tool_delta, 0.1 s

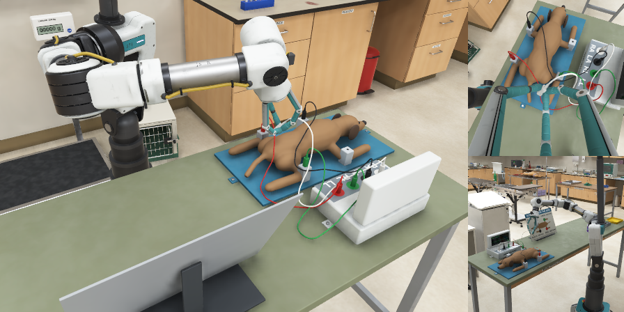R 139 532 864, 26 90 36, 42 23 -88, 5, tips 0 -16 198, 2 4 196, -6 3 198. Base. Camera 728, 2 59 81, 100 -3 0

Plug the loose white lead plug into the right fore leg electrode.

R586502521499533484526t500527489i477478484m525480485
